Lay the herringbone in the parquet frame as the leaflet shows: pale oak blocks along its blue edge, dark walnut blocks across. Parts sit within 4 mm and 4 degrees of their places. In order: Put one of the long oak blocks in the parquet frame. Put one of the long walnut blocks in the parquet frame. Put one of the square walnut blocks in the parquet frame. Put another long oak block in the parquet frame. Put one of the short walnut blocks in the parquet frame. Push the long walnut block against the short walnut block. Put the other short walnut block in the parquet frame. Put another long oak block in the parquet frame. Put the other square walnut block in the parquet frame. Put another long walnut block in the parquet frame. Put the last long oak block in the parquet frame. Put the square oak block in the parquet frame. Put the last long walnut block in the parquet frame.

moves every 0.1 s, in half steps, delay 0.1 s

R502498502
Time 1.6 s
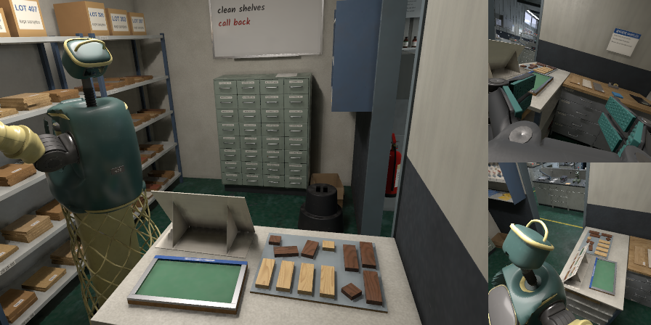C521 R295649446599507490489503401112e257528474

R502500500
R504502498
R510504497502500502500
R518508495504502502500e496500502
R527512492504502504500e490500503
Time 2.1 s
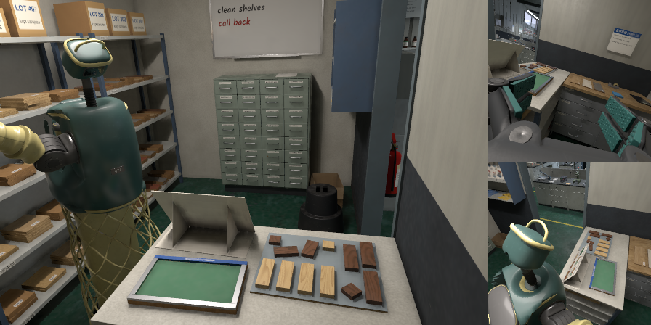C521 R296649445599507490490504401112e258528474

R533514491504502504500e492504499
R539518487506502504500e494506498
R545522485510502507500e492506499
R551522484510504507500e492506499
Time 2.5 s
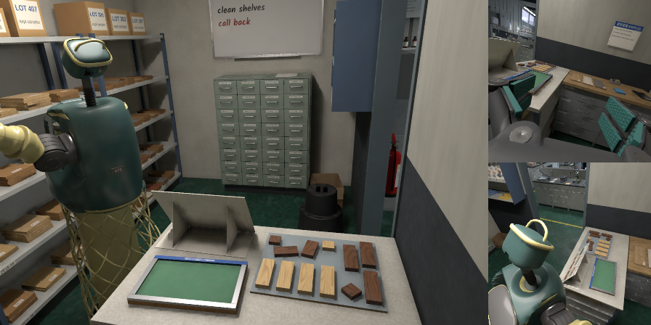C521 R303653443599510489488507401112e255530474

R558520482510506507500e492506499
R564520481511506509500e490506499
R570518479513506511500e490504501
R574516480515506511500e488506501
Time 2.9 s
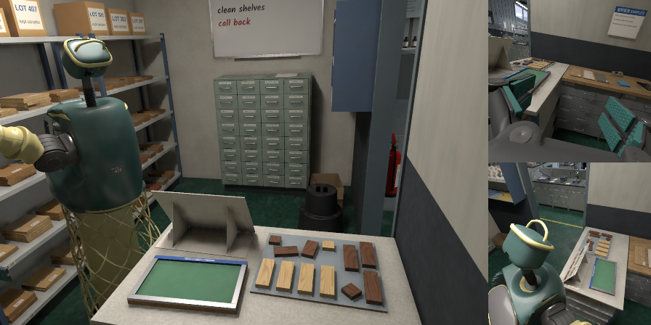C521 R316658439598516487484514402112e253532473

R576514480515508511500e488508501
R580508480515510511500e488508501
R583502484517508511500e486508501
R585500493517506513500e490504501
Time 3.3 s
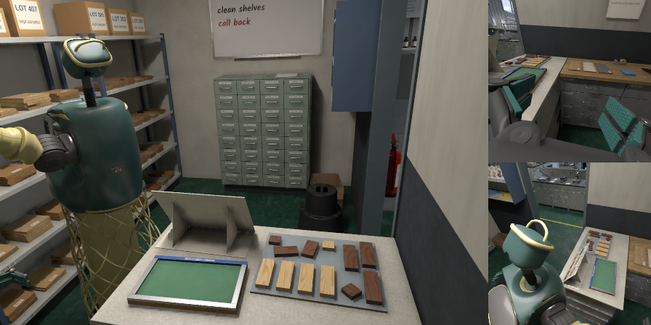C521 R333661434596525484478524406112e250534473

R582498504515504517500e498498502
R579496516514502521500e500494504
R579492520512502521500e500494504
R574488524512502521500e502494504
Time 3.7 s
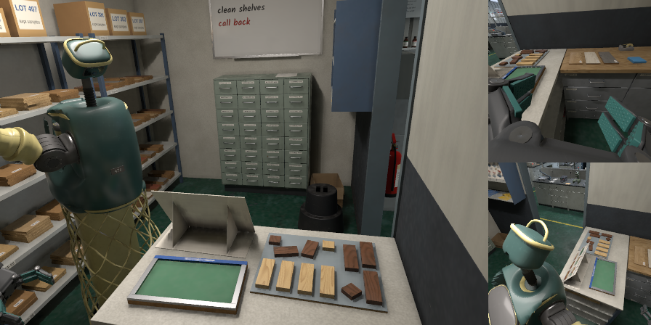C521 R351661434591538485472533410112e248535473

R570482526512502523500e500490506
R566478527510502523500e500492504
R560474533508502523500e500494504
R553470534508502523500e500494504
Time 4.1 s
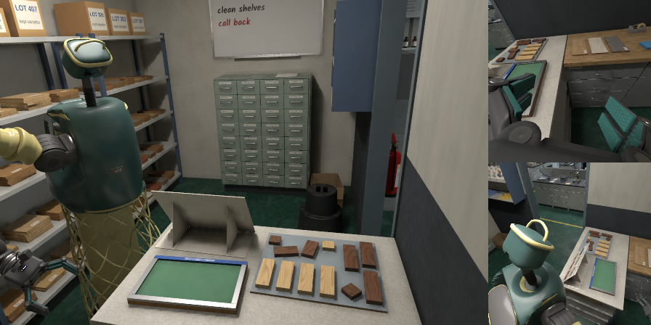C521 R367658439584553488465535413112e248534474

R547466536508502523500e500492504
R541464535506504523500e500492504
R533462537504504522500e502492506
R529460538502504522500e502492506
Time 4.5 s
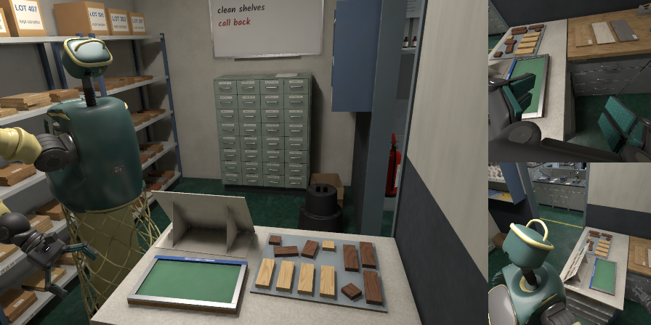C521 R377651446573568489457533416112e247533475

R523458538500504522500e496498504
R515456535500506520500e494500502
R509456533500506520500e496498502
R505456533499506518500e498498504
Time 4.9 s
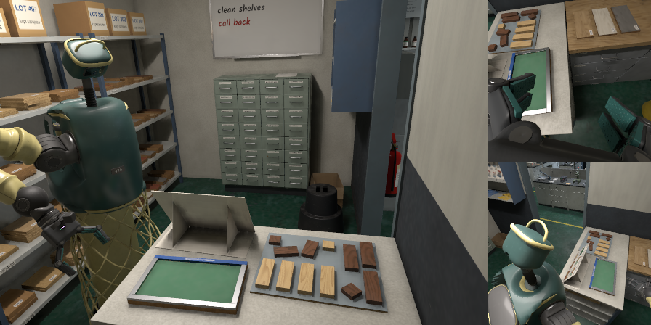C521 R382642454560579487448526418112e247531476

R503456532497506518500e496500504
R500456528497506518500e498500502
R496458526497506516500e498498502
R494460524497506514500e498496504
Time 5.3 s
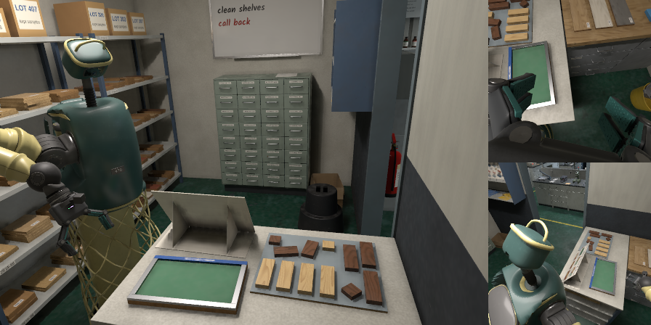C521 R382632461547586483441516421112e246531477

R492462521495506512500e498496504
R490466519495506512500e498498502
R491470517495506512500e500498502
R493472515497504510500e500498502
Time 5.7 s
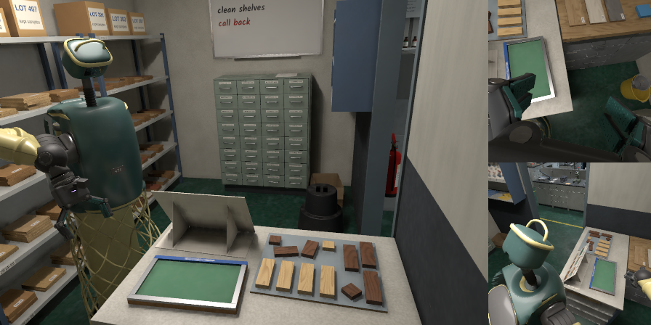C521 R380624466538590477436508423112e245530477

R493476513497504508500e500498502
R493482510498504506500e500496502
R493486508498502504500e500498502
R496490506498500504500e500498500
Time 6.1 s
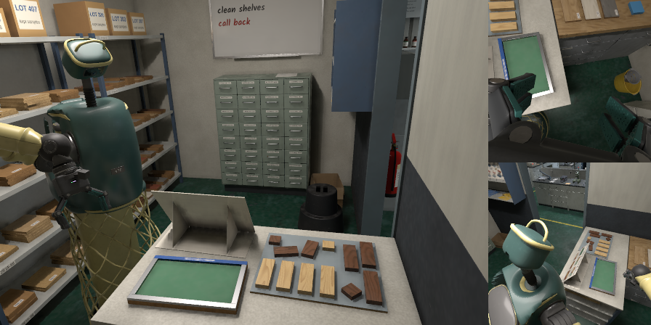C521 R378619468532591474433502425112e245530478

R498494504e502500500
Re502500500
hold
hold
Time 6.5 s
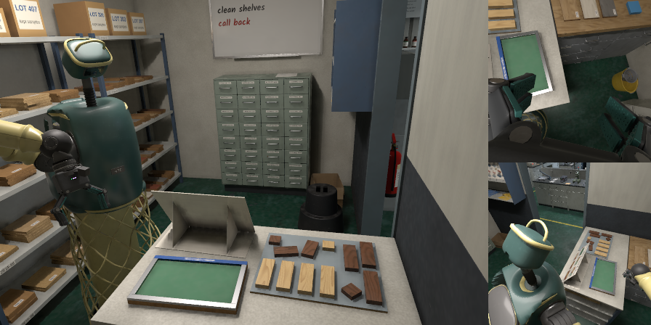C521 R377617469530591473433500425112e245530478

hold
B500500501
B499500505
B499500511
R502500502 B498500517
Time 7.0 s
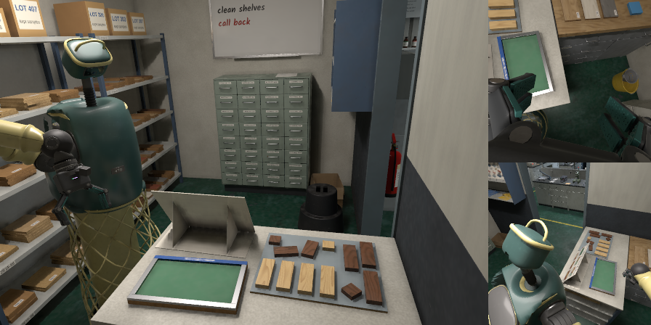C521 R379617470531591473434500425112e246530478

B497500522
B496500528
R502498502 B496500533
B496500538
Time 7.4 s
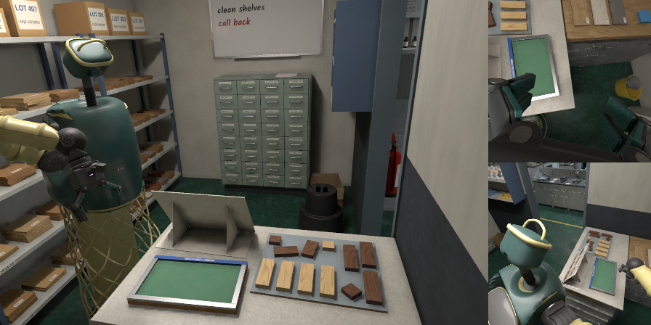C521 R389618475533591476440500420112e255530474

R504500502 B495500542
B494500547
B493500552
B493500556
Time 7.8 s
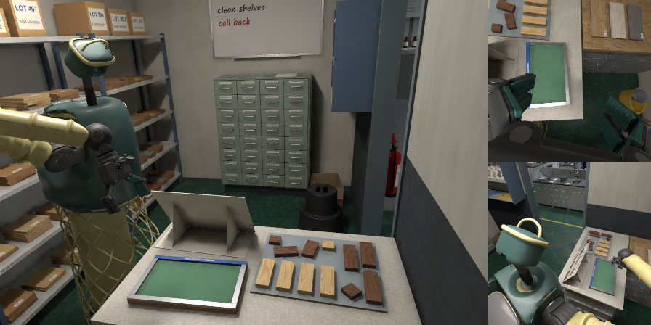C521 R408618487536591480451500413112e274529468

B492500560
B492500564
R502500502 B492499568
B491499571
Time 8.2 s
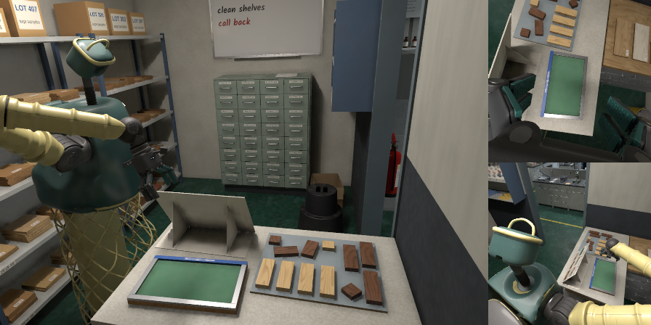C521 R430617508539591487469500405112e301529464

B490499574
B490499576
B490499578
B490499580
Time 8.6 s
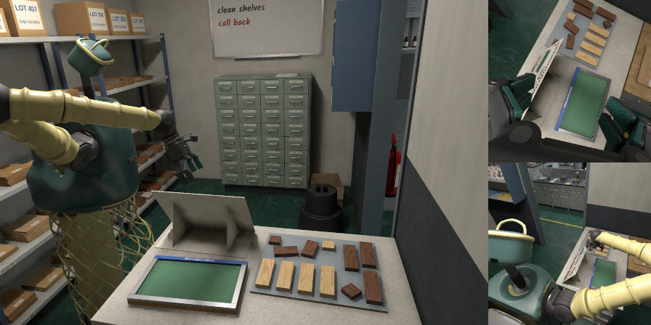C521 R451618539540591496491500400112e336529466

B490499582
B489499583
B489499584
B490499584
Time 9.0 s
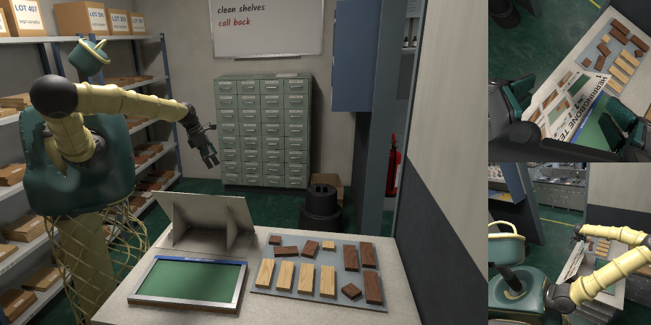C521 R466618577540591507517500401112e372529478

B490499585
R500500502 B489499585
B489499584
B490499583
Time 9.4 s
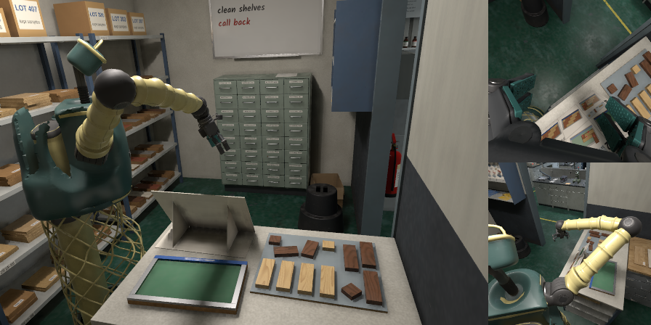C521 R470618619537591517542500409112e405529499

B490499581
B490499580
B490499578
B490499576
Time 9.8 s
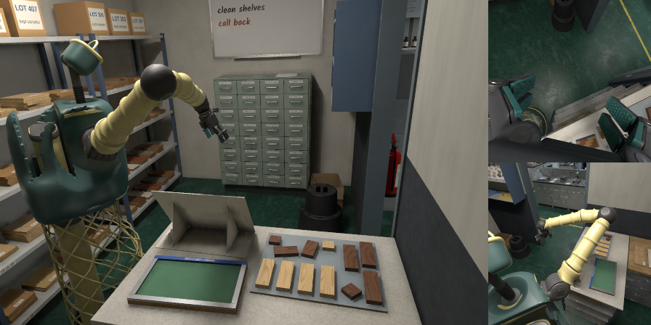C521 R464618659531591525563500422112e431529526

B491499573
B491499570
B492499567
B492499563
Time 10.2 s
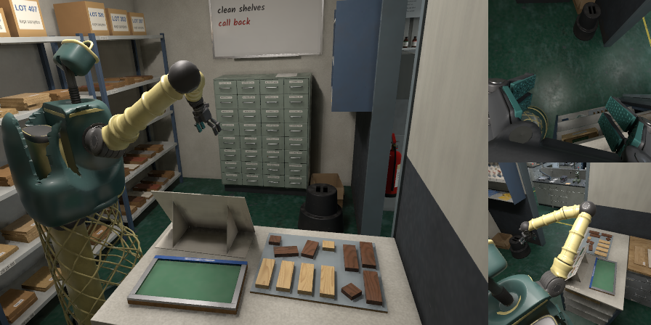C521 R450618692525591532579500438112e448529556

B492499559
R498498498 B493499555
B494499551
B495499547
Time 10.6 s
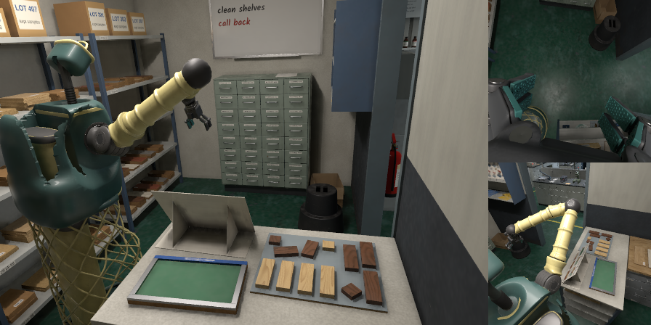C521 R434617716519591536588500453112e456529582

B495499542
R500500500 B495499537
B496499532
B497499526
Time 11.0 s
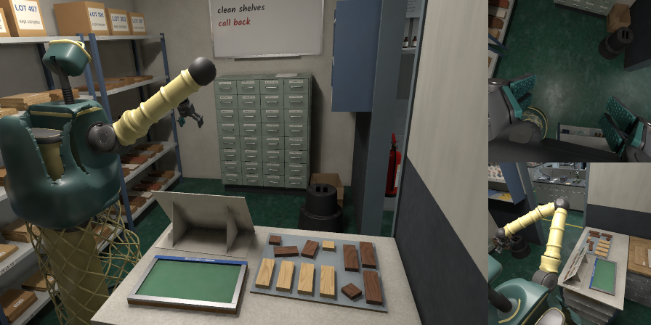C521 R420618730514591538593500464112e459529602

R500500500 B498499521
B498499516
R500500498 B499500511
B500500505
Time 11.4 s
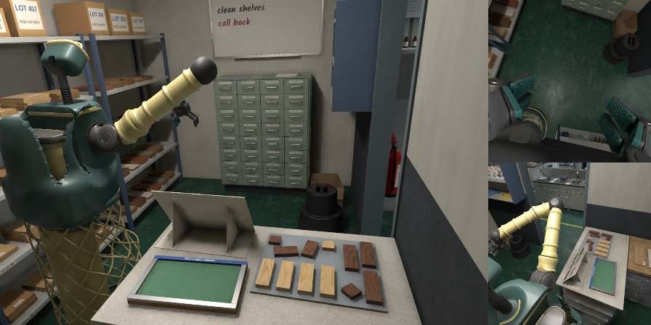C521 R413618737512591539595500470112e460529612

hold
hold
hold
B503500498
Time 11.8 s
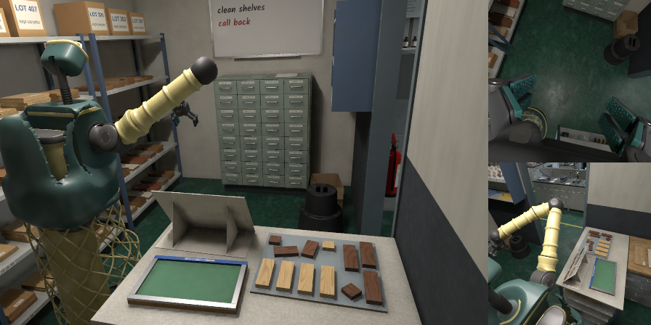C521 R413618737512591539596500471112e460530613

B507500496
B511500495
B516500493
B520500491
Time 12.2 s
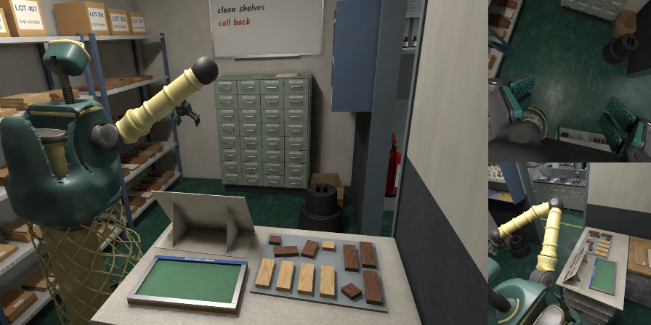C521 R416618738513591539595500469112e461530613

B524500489
B529500487
B533500485
B536500482
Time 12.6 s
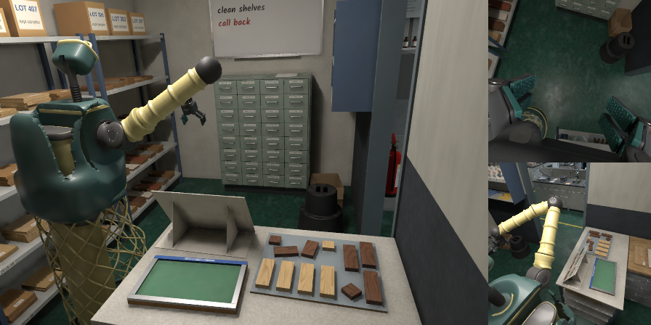C521 R426617743514591538594500465112e465530616

B540499478
B544499476
R500500498 B548499476
B551499473
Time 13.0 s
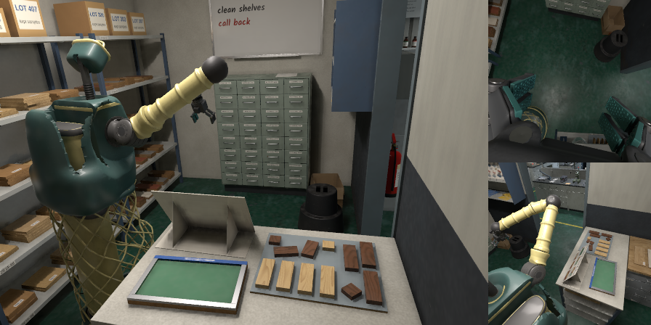C521 R441617751517591537591500459112e471530621

B554499471
B557499469
B560498467
B562498465
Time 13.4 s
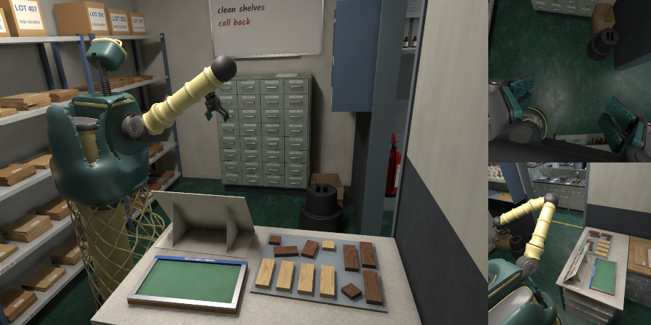C521 R463618759520591535587500451112e481530627

R502500500 B564498466
B566498465
B568498463
B570497462
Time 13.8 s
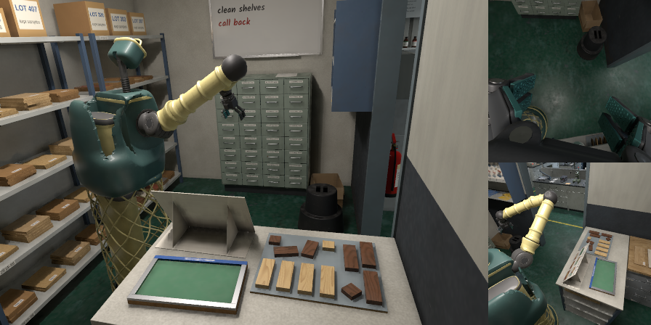C521 R489618765524591533581500441112e492530632

B571497461
B572497462
B573497462
B573497462
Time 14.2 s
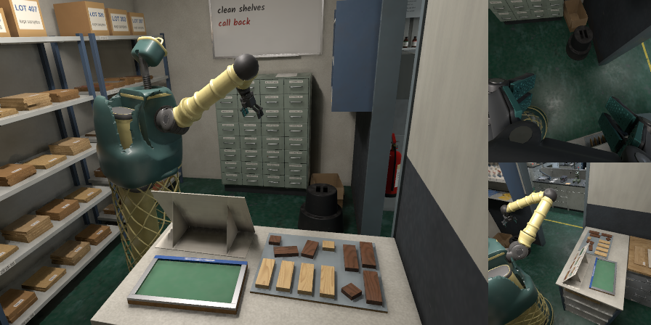C521 R519618768528591530573500432112e505530636

B574497461
B574497461
B573497462
B572497462
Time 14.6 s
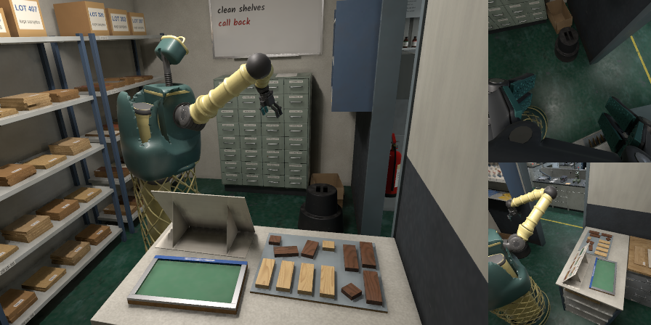C521 R550618769531591526564500423112e520530639

B572497462
B571498464
B569498465
R500500502 B568498463
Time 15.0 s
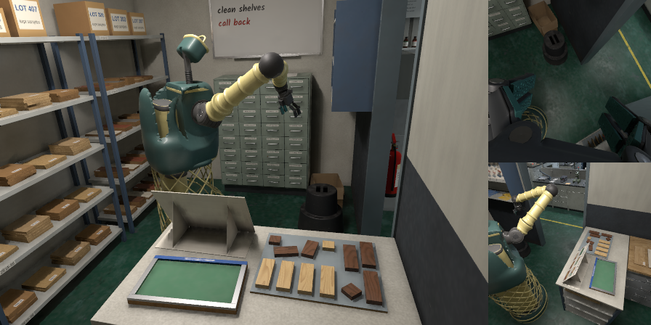C521 R580618766534591522555500416112e535530640

B566498465
B564498466
B561498467
B559498469
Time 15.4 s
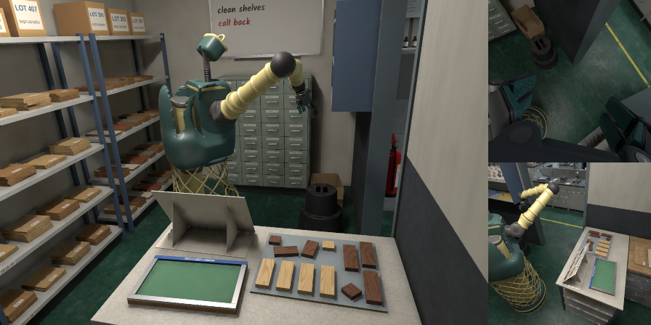C521 R606618759536591518545500411112e548530640

B556498471
B553498472
B550499474
B547499477
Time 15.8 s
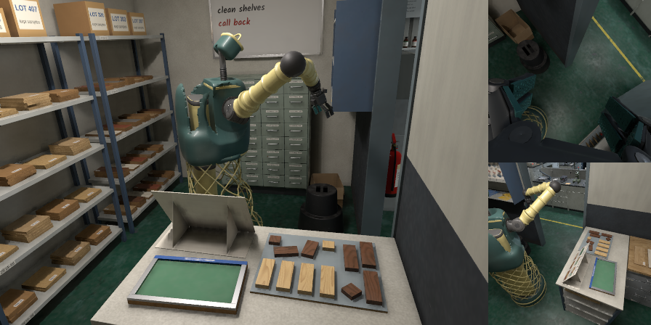C521 R628618752538591515536500407112e559530638

B543499477
B539499479
B536499482
R498498504 B532499484
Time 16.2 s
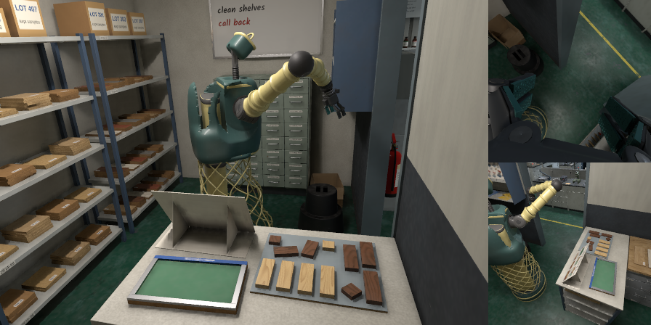C521 R644618745539591512530500405112e567530636

B527499487
B523500490
B520500492
B515500492
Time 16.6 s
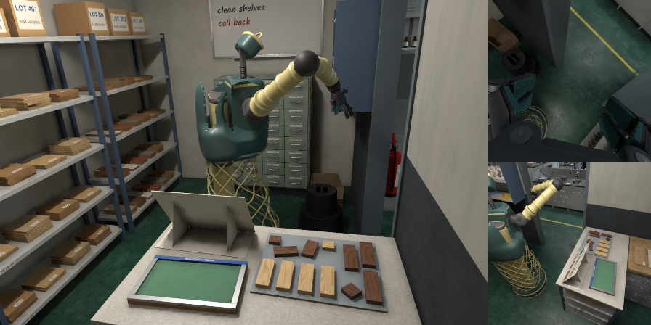C521 R654618741539591511526500403112e573530635

B510500494
B506500495
hold
B502500494
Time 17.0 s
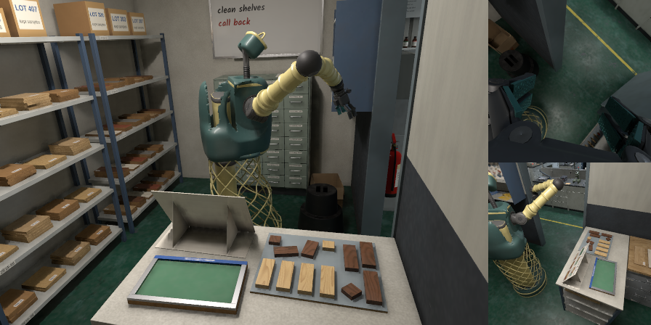C521 R658618739539591510525500403112e576530634

B505500489
B509500483
B512500478
R500500498 B515499474
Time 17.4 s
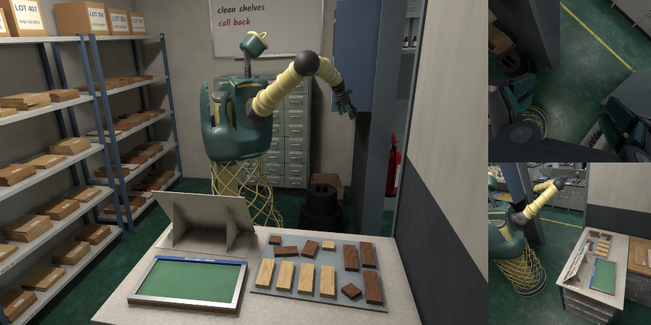C521 R659618733540591508521500402112e574529632

B518499469
B521499464
B525499459
B528499454
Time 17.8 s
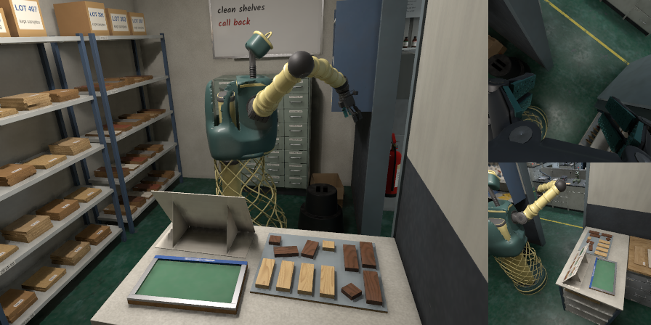C521 R661617716541591504510500401112e566530626

B530498448
R498500498 B533498443
B535498441
B537498436
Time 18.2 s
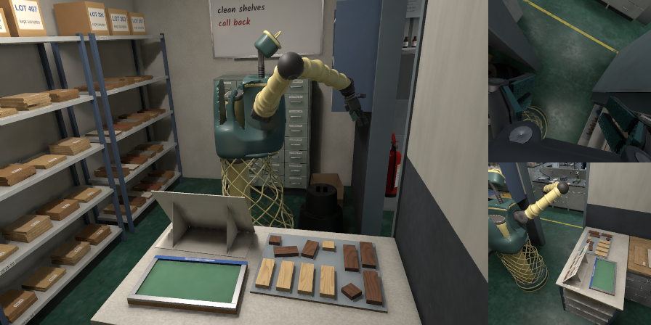C521 R661617690541591497493500400112e553530617

B539497432
B541497428
B543497426
B544497424
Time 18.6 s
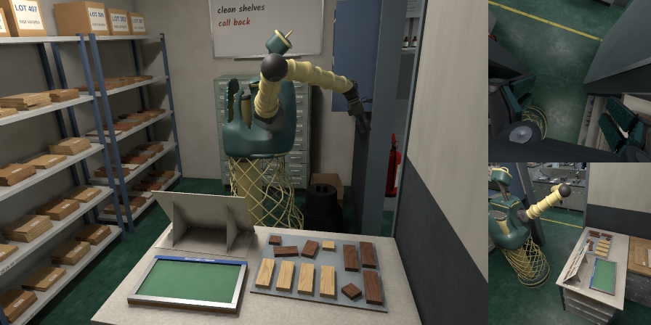C521 R656617658539591489472500404112e534530610

B545496421
B546496419
B547496419
B547496418
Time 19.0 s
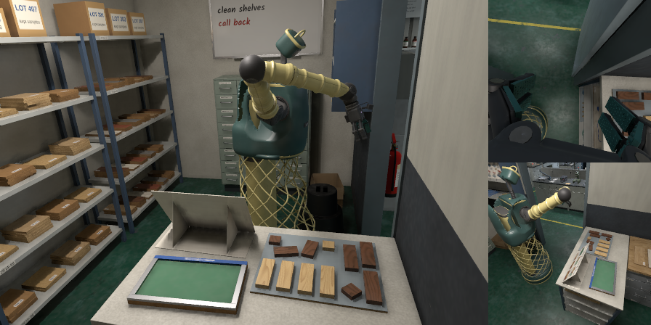C521 R640618623535591479449500414112e512530606

R500500500 B547496418
B548496418
B548496418
B547496419
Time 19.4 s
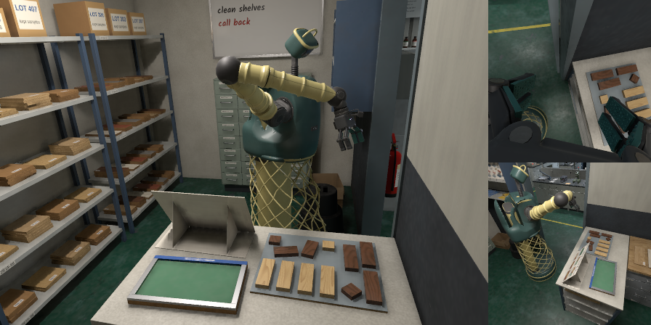C521 R616617591529591471429500430112e487530609

B545496421
B544496423
B544496426
B543496428
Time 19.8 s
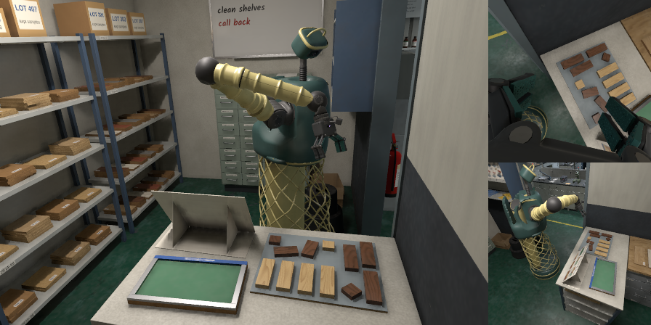C521 R585617568521591465413500450112e464530618

B541497431
B539497436
R502498502 B537497438
B534497443
